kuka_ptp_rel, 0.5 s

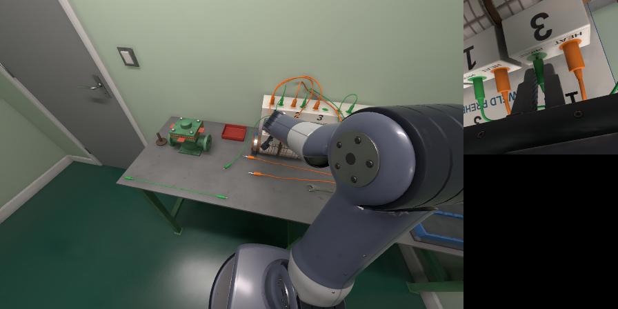R joints -17 20 97 -53 25 68, 596 83 1015, 76 -13 -64, 18 98 1, 11. Torso joints 429. Base. Head 12 48. Camera 17 170 1453, 65 14 -74, 21 -98 0

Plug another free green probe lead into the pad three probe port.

PTP_REL {A1 0.15, A2 1.62, A3 0.97, A4 -4.50, A5 -1.59, A6 4.87}
GRIP(0.5)
